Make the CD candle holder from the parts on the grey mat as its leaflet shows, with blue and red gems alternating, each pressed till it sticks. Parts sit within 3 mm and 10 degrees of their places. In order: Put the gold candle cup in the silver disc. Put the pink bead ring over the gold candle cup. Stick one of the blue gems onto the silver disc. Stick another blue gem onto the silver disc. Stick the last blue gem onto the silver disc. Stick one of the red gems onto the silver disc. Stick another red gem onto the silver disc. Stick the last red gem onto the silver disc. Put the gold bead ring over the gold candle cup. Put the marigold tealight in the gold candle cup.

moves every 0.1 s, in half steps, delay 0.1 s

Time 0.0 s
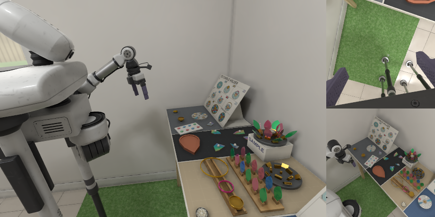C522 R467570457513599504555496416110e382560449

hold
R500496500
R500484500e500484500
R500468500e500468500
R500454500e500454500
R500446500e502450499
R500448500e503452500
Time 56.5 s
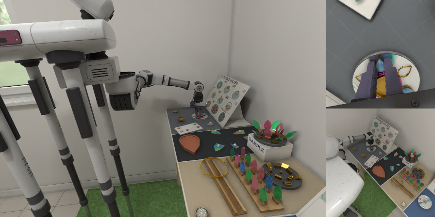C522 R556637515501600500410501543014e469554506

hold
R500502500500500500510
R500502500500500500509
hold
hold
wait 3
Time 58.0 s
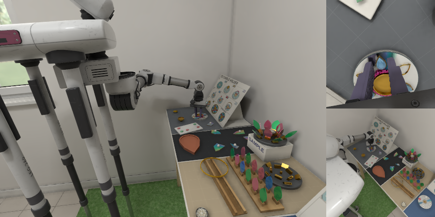C522 R556634515499600500410500543013e469553506

hold
R500500500500500500489
hold
R500502500
R500510500
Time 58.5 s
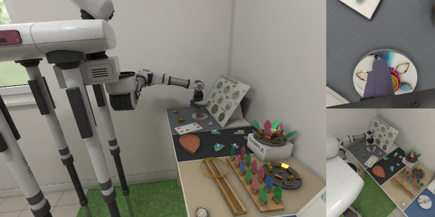C522 R556634515500600500410500543000e469553506

R500516500
R500514500
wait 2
R500510500
R500506500
hold
R500504500
R500498500
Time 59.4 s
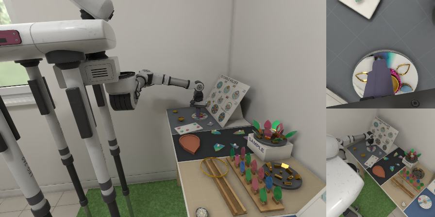C522 R556635515500600500410500543000e469553506

R502490499502502499500
R500470497505514496500
R498452487507528492527
R493454450510548490500e462472503
R484472409513562490500e460476503
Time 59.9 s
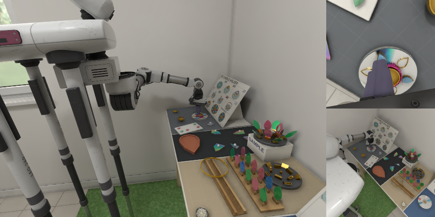C522 R555628511504600504419501559002e465549506

R479488378509566496500
R474496372502560503500
R474506389494552512500
R478516414489546516500
R487524452490534513500
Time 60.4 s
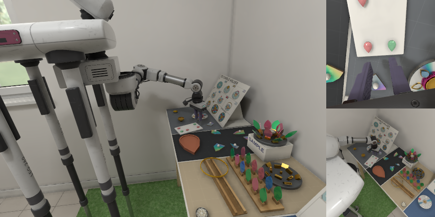C522 R549628484503600503457499590027e463546506

R494524479495522506500
R499516496
hold
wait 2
R498504501
R498510501498500501500
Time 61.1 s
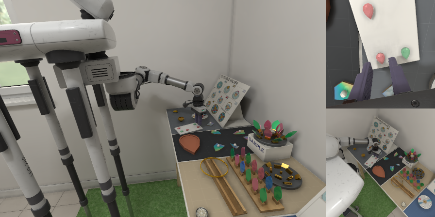C522 R548631481500600500466500594027e465548506

R501518502
R501522502
R500522500
R500518500
R502512499
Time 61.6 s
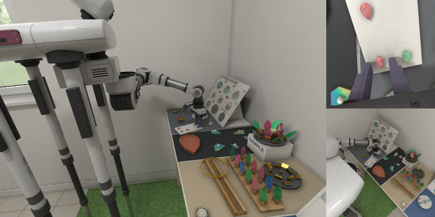C522 R548636481500600499466500594027e466550506

R500508500
R500504500
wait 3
R500500500500500500473
hold
hold
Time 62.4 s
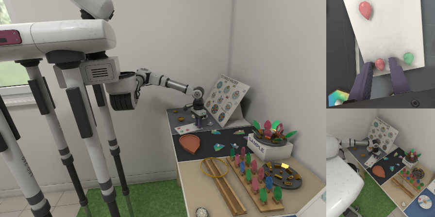C522 R548637481500600500466500594027e466551506

hold
hold
hold
hold
hold
R502494499
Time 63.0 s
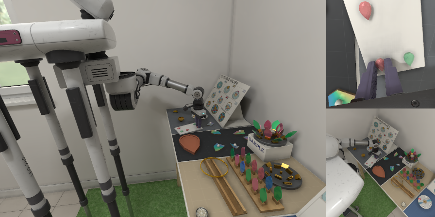C522 R548637481500600500466500594014e466551506

R502486499502500499500
R502462503504492495500
R505442514509482488500
R522434549519468468500
R534442585527460452500
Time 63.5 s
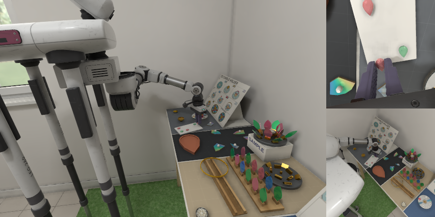C522 R550627485509599507456498590014e462545506

R542462616523458458500
R543482630512460476500e482514503
R542498636502462489500
R539504636498464494500
R534508625485464506500
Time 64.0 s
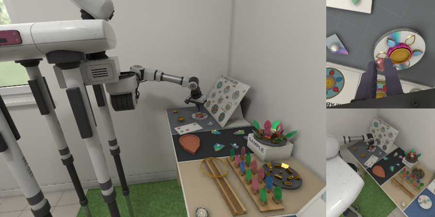C522 R561622516524594523428502569014e458547507

R526516608473466520500
R518528577464466529500
R508542544464470532500
R502542516474478522500
R500536503487486510500
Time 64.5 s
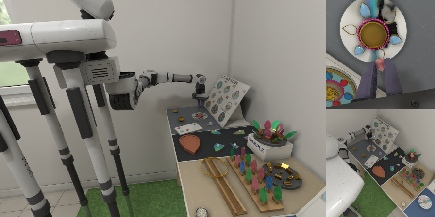C522 R565628534502600502413501548014e476554504

R497520500497492502500
hold
hold
R502508499
R503514500
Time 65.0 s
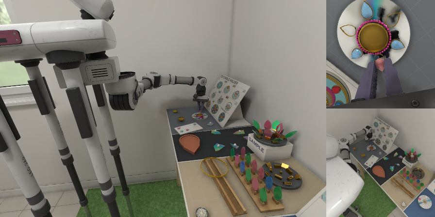C522 R565632534500600500410500544014e481558503

R504522499
R504524499501502502500
R502520499
R500512500500500500500
hold
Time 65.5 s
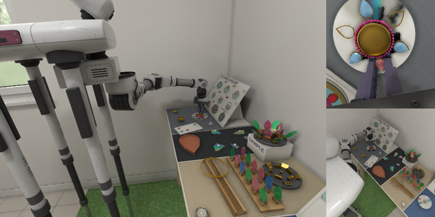C522 R565636533500600500411500545014e482560502

hold
R500502500
hold
hold
hold
R500500500
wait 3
R500500500500500500510
R500500500500500500509
hold
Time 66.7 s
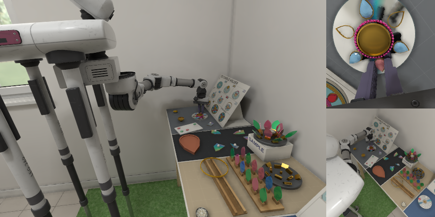C522 R565636533500600500410500545016e482560503

hold
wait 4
R500498500
R500494500500500500489
R500490500
R500490500
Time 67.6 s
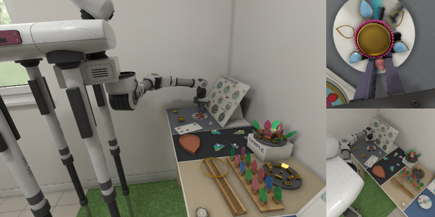C522 R565635533500600500410500545015e482559503

hold
R500498500500500500496
R500500500500500500490
hold
R497504500
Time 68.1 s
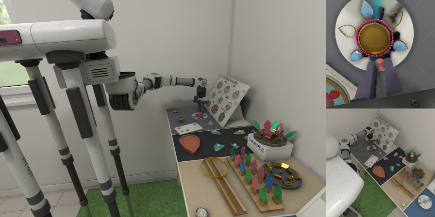C522 R566634533501600500410501545000e482559503

R499510498
hold
hold
R500506500
R500510500
R500512500
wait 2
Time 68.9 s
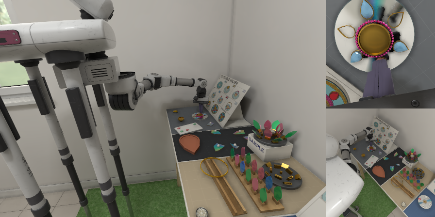C522 R565635533500600500410500545000e482560503

R500508500
R500506500
R500504500
R500502500
R500498500
R500488500
R500468500503506498500
R498452497510512493527
R491452482521520482500
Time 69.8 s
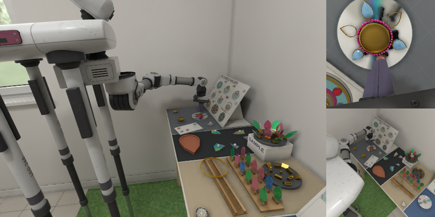C522 R565631533501600501412500547000e481558503

R484462465532526473500
R473470448536528471500
R460480423529530478500
R446492398519530488500
R436498385509532498500
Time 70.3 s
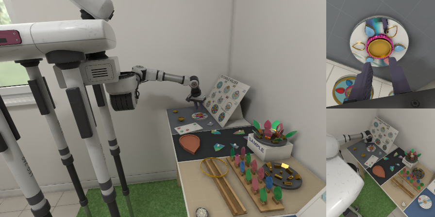C522 R558624521522595523425502566027e459547507

R432500383502530506500
R431500384498530511500
R431500382495530516500
R428502381488532524500e485486496
R430508387480532533500e500492500
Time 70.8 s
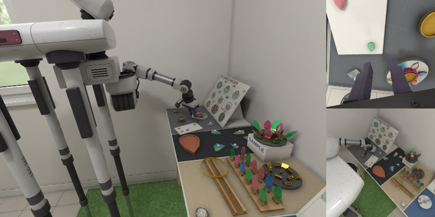C522 R539624489519597516446496584027e446538505

R442522409476532535500
R458534434477530532500
R477538462486522521500
R492530486493512510500
R499516498
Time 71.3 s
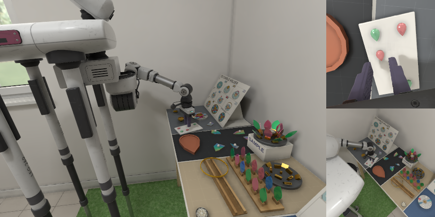C522 R529631474500600501466500594027e450541506

hold
hold
R500500500
R500506500
R500512500
R498518501
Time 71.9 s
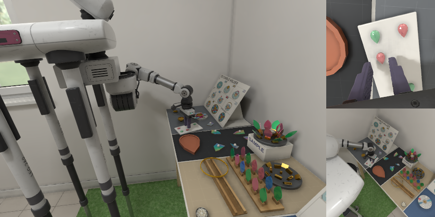C522 R529632474500600500466500594027e451542506

R498520501
R500522500
R502520499
R500514500
R500508500
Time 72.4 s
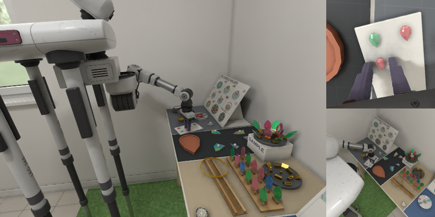C522 R529637475500600500466500594027e452545507

hold
hold
hold
R501500502499500498473
hold
hold
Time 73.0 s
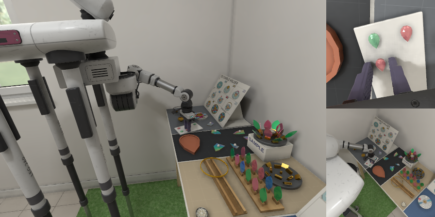C522 R529638475500600500466501594019e451545507

hold
hold
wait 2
R500494500
R500486500502498499500
R498470501502484499500
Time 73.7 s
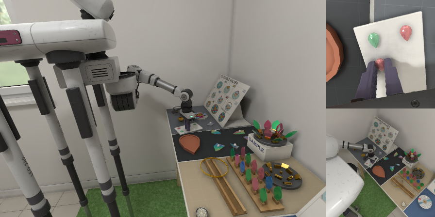C522 R529636475501600500466500594014e451544507

R500456503502466496500
R506452511504442489500
R512456519508424481500
R518464531510416473500
R521470542509414468500
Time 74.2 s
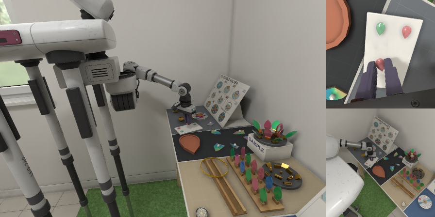C522 R531626478511599508425503566014e446538505

R528478557503412470500
R530484567498412474500e484522502
R533492578493410478500
R534498582487410480500
R535500586484410479500
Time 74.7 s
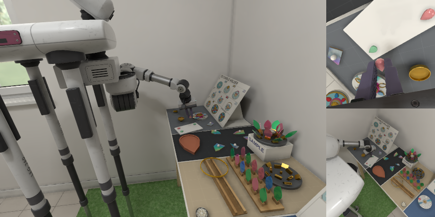C522 R539622495521596519403522495014e442543506

R535500586486410481500
R535500586484412482500
R534502585480412487500
R529506576475414496500
R522512563471414504500
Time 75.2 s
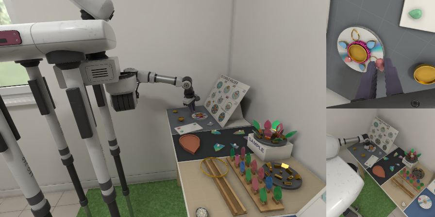C522 R548623516517597518437525426014e448550507

R516520545468416511500
R508526531471420514500
R505528516477432512500
R500528507486442508500
R498526501494460505500
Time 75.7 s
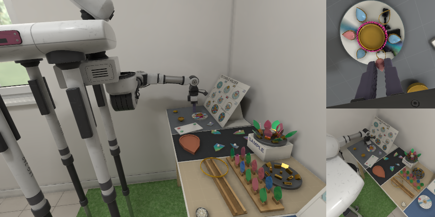C522 R550628524501600502495502400014e461556507

R500522500497474502500
hold
R500504500500496500500
hold
hold
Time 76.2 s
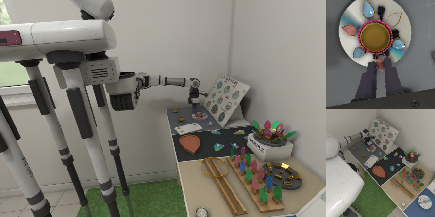C522 R550631524500600500507500400014e462557507

hold
R500508500
R500516500
R499524498
R499526498501502502500
R500522500
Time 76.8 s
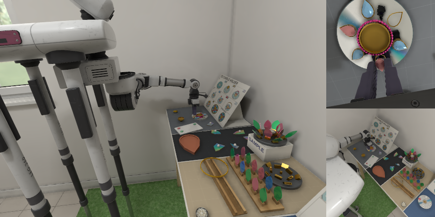C522 R550634524500600501506501400014e463559507

R500514500
R500506500
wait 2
R500504500500500500510
R500504500500500500509
hold
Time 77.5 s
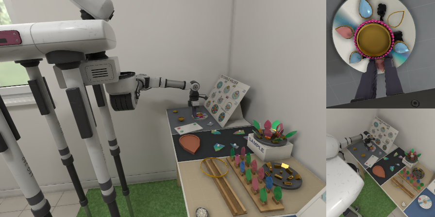C522 R550637524500600501505501400014e463560507

hold
hold
hold
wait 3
R500494500
R500488500497500500489
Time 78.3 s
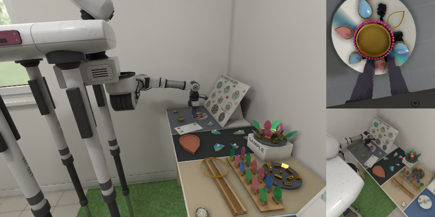C522 R550637524500600501505501400023e463560507

R500484500
R500486500
hold
hold
hold
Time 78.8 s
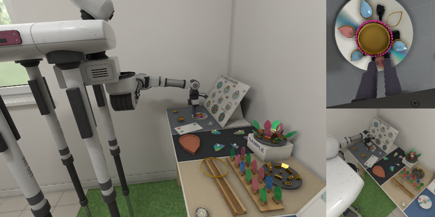C522 R550634523500600500505500400012e463559507

R500500500500498500489
hold
hold
hold
R500506500
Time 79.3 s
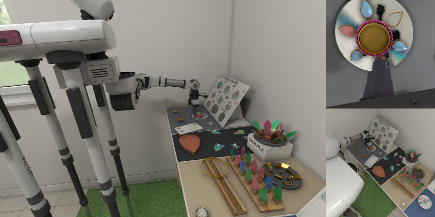C522 R550634523500600500506500400000e463559507

R500514500
R500516500
R500512500
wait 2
R500508500
R500506500
R500504500
R500502500
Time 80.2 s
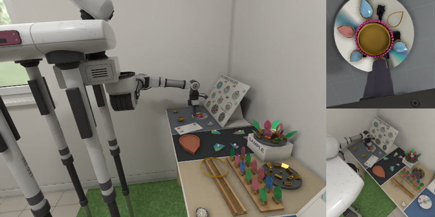C522 R550635523500600500506500400000e463559507

R500496500
R500488500
R500470500503498498500
R498454497510496493527e472482503
R485450484525492476500e432470503
R474454465537486462500e390466500
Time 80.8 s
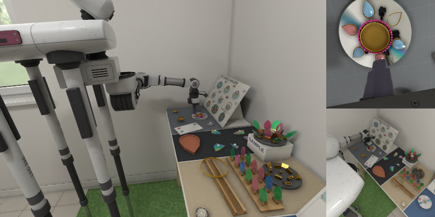C522 R550629523503600504508504400000e457555507

R450470437532486466500e388466494
R438478414514486479500e406478491
R424500399500488493500e429490488
R420500397492488499500
R418502397486488508500
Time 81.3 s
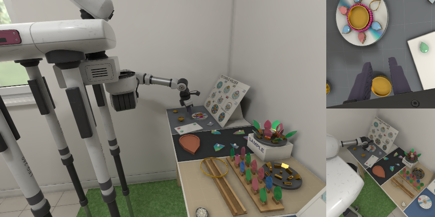C522 R535624505521595522522518404027e434550505

R418502397478488517500
R427516410471488524500
R442532429468486527500
R464538455475490524500
R484532479485494514500
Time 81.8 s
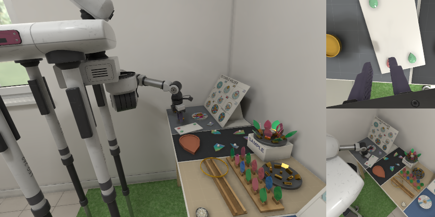C522 R517628483504600504532503405027e430551504

R495520494
R500510500
hold
hold
hold
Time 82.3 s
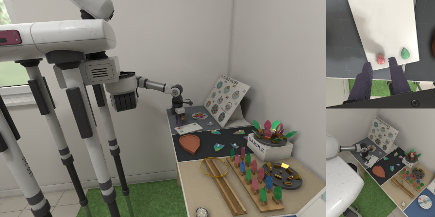C522 R516631482500600500533500406027e431552505

R500504500
R498510501500498500500
R498518501
R498522501
R500522500
R502520499
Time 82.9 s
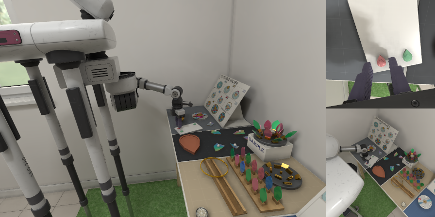C522 R516635482500600500534500406027e431554505

R502514499
R500508500
hold
hold
R500500500
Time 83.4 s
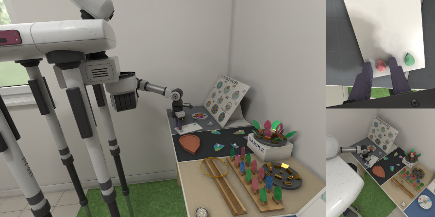C522 R516637482500600500534500406027e432555505

hold
hold
R500500500501500502473
hold
hold
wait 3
